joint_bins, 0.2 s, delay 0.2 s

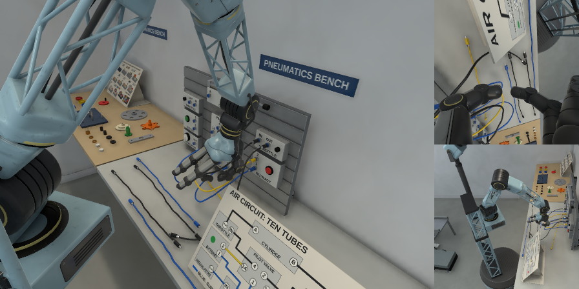R joints 74 32 44 123 -18 42 -148, 480 -268 242, -1 20 -98, -63 76 17, 15, tips 0 -20 158, 30 124 158, 0 18 160, -30 124 158. Torso joints 603. Base. Camera -202 -471 769, 84 25 -49, 31 -95 5

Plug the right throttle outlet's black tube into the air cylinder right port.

108 132 115 145 93 107 127 25 128 128 128 128 128 128 128 128 128 128 128 128 128 128 128 128
